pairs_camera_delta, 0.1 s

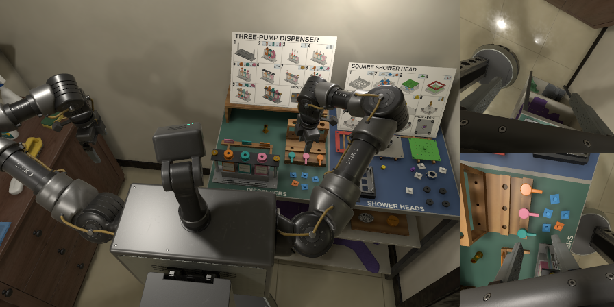R 283 -35 1278, 5 59 81, 21 79 -58, 46. L -447 -27 1152, 5 58 81, -5 -81 59, 110. Base. Camera 2057, -6 -59 -81

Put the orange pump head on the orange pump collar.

R: position x=+37 y=+1 z=+21 rotation rx=-1.1 ry=-12.4 rz=-17.4 | L: position x=+0 y=+0 z=+0 | base forward=+0 left=+0 turn_left=+0.0
